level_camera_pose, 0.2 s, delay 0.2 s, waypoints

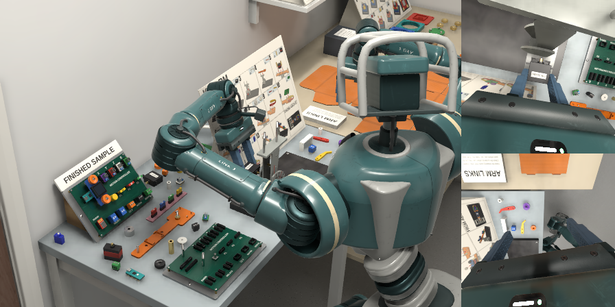R 368 965 1763, 0 100 0, 94 0 -35, 110. L 45 1035 1535, 32 93 -19, -54 1 -84, 39. Base. Camera 1935, 0 54 84, 100 0 0
R592741691500600500594500465110 L511759634532593481446501416039 B500500500

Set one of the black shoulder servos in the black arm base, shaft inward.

R592741691500600500594500466110 L512760633532593481446501416028
